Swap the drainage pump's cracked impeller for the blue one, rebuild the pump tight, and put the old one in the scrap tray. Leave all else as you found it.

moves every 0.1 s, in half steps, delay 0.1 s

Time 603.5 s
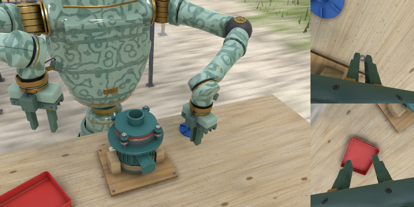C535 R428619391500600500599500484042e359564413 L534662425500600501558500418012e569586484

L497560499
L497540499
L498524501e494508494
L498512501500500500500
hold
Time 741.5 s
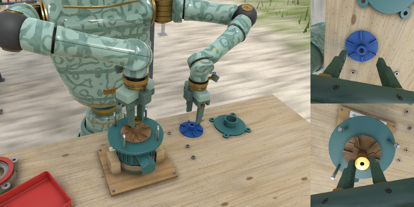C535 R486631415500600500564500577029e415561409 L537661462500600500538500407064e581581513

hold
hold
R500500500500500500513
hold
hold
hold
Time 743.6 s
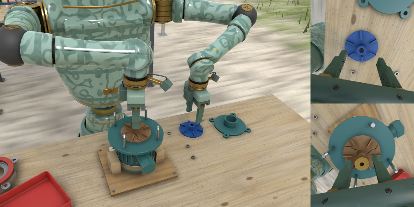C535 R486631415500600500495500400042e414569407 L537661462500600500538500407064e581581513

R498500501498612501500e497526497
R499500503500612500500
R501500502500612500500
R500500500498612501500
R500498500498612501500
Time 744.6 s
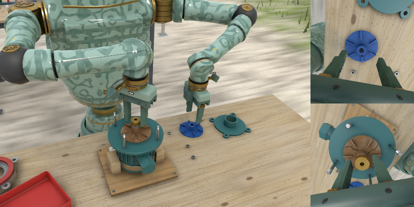C535 R485631415500600500415500552042e413581406 L537661462500600500538500407064e581581513

hold
hold
R498500501500498500460
R499500503500500500460
R501500502500500500467
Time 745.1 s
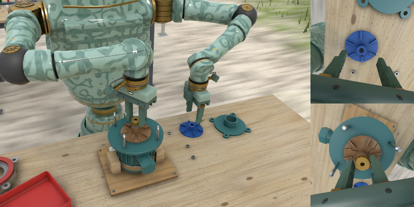C535 R485631415500600500417500556029e414581406 L537661462500600500538500407064e581581513

hold
R501500502500474500500
R501500502500428500500
R501500502500396500500
R501500502500388500500
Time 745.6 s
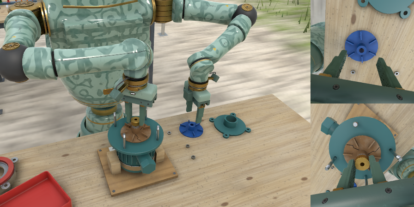C535 R485631415500600500403500523029e414579406 L537661462500600500538500407064e581581513

R499500503500386500500e500482500
R499500503500386500500
R499500503501386502500
R499500503501386502500
R499500503500384500500
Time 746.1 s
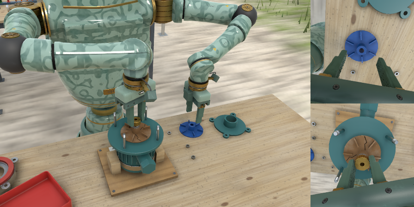C535 R486631415500600500434500425029e413573406 L537661462500600500538500407064e581582513

R498500501500384500500
R498500501501386502500
R498500501501386502500
R498500501500386500500
R498500501500388500500
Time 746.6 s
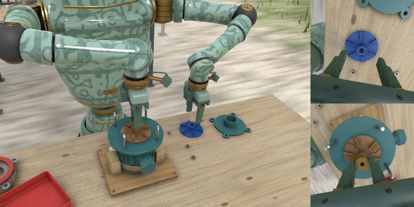C535 R486631415500600500537500407029e414567407 L537661462500600500538500407064e581582513

R498500501501386502500e505494503
R498500501500386500500
R498500501500386500500
R500500500501384502500
R500500500500384500500
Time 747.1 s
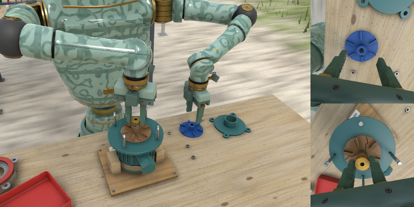C535 R485631415500600500599500489029e414564408 L537661462500600500538500407064e581581513

R500500500500386500500
R500500500500386500500
R500500500500386500500
R500500500500412500500
R500500500500458500500
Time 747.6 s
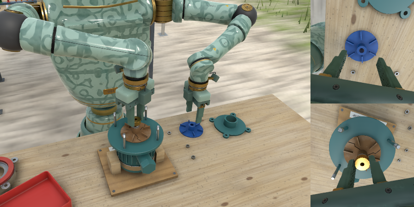C535 R485631415500600500564500577029e415560409 L537661462500600500538500407064e581581513

hold
hold
R500500500500500500513
hold
hold
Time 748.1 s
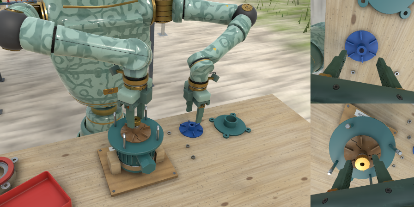C535 R485631415500600500548500588042e415560409 L537661462500600500538500407064e581581513

hold
R499498503500508500500
R498498501500546500500
R498500501500588500500
R500500500500608500500
R500500500498612501500
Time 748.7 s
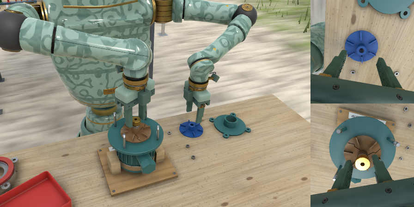C535 R485631415500600500575500566042e415561409 L537661462500600500538500407064e581581513

R501500502498612501500
R499498503500610500500e496518495
R498498501499610498500
R500500500499612498500
R500500500500612500500
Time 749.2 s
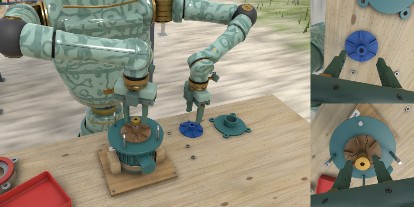C535 R485631415500600500595500467042e414564408 L537661462500600500538500407064e581581513

R500500500500610500500
R498500501500610500500
R498498501500612500500
R501498502498610501500
R501500502498610501500
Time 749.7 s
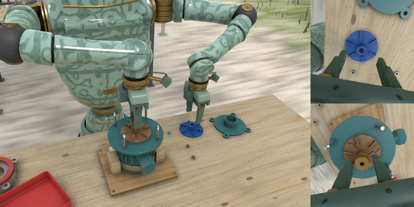C535 R485631415500600500517500401042e414568407 L537661462500600500538500407064e581581513

R501500502500612500500
R498500501500612500500e499526496
R498498501498612501500
R500500500498610501500
R500498500499610498500
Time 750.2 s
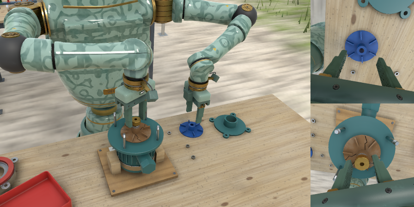C535 R485631415500600500423500437042e414574406 L537661462500600500538500407064e581582513

R501500502499610498500
R498500501500610500500
R498500501500610500500
R501498502500610500500
R501498502500612500500
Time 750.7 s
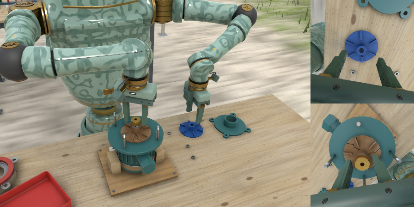C535 R485631415500600500403500526042e413579406 L537661462500600500538500407064e581581513

R500500500500612500500e505532503
R500500500500602500500
R499500503500564500500
hold
hold
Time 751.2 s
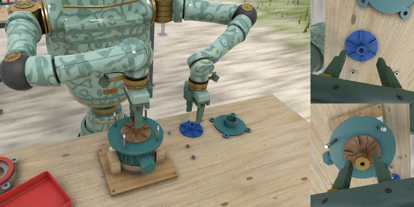C535 R485631415500600500471500596042e414586406 L537661462500600500538500407064e581581513

hold
R500498500500500500460
R500498500501492502460
R498500501501454502471
R498500501500414500500
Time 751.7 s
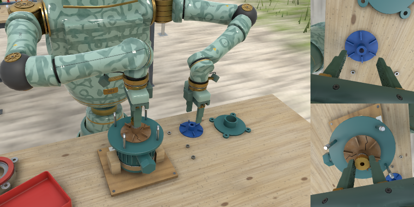C535 R485631415500600500472500596029e414586406 L537661462500600500538500407064e581581513

R498500501500394500500
R500500500500392500500
R500500500500390500500
R500500500500390500500
R498500501500394500500
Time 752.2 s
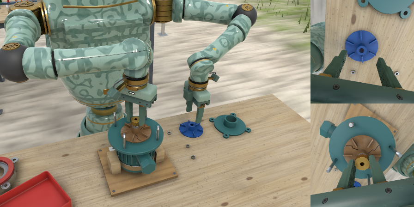C535 R485631415500600500405500532029e413579406 L537661462500600500538500407064e581581513

R498500501500392500500
R500500500501390502500e501482502
R500500500501392502500
R500500500500392500500
R500500500500392500500
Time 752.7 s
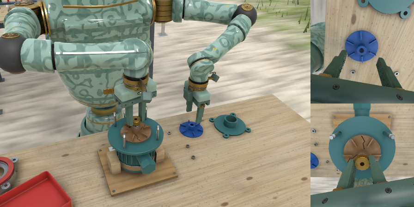C535 R485631415500600500423500436029e414573406 L537661462500600500538500407064e581581513

R500500500500392500500
R500500500500392500500
R500500500500392500500
R500500500500390500500
R498500501500392500500
